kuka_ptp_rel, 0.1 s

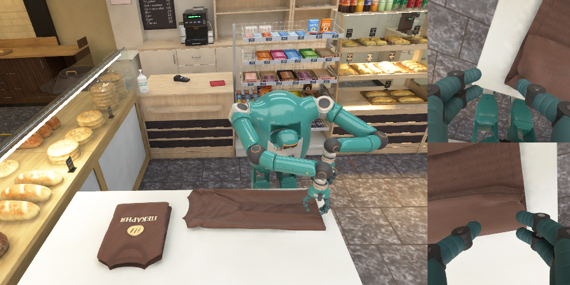R joints 86 16 -59 59 75 -97 -16, 518 28 926, -4 0 -100, 28 96 -1, 42, tips 0 -30 145, 12 28 146, -12 29 147. L joints 63 52 -52 125 -101 98 1, 345 131 920, 0 -7 -100, 19 -98 6, 41, tips 0 30 145, 12 -29 147, -12 -28 147. Torso joints 486. Base. Camera 1409 -472 1910, -84 5 -54, 9 99 -5

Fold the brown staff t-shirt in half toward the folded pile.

R: PTP_REL {A1 1.04, A2 -2.46, A3 -0.60, A4 -4.31, A5 -0.45, A6 0.70, A7 -2.89}
R: GRIP(41.9)
L: PTP_REL {A1 0.62, A2 -1.38, A3 -1.16, A4 -0.29, A5 -0.82, A6 0.07, A7 -2.55}
L: GRIP(41.8)
